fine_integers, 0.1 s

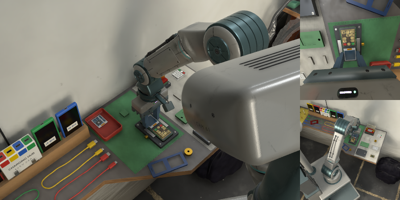R 469 229 33, 0 1 -100, -55 83 1, 36. Base. Camera -243 313 952, 65 -8 -75, -16 -99 -4
46858,22853,3310,-9052,30055,172,3608,0,0,0

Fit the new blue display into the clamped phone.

46862,22865,3298,-9047,30062,182,4609,4,0,-5
